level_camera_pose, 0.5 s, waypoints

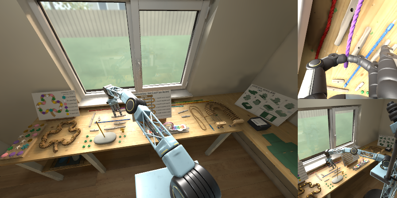R -385 842 794, 7 99 -10, 54 -12 -84, 0, tips 0 -13 157, 30 106 171, 0 9 160, -30 95 176. Base. Camera 906, 0 65 76, 100 0 0
R404711449507599490554488416000t500500500i500500500m500500500r500500500 B500500500

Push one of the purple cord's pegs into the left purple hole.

Rt500515490i500502499m500475482
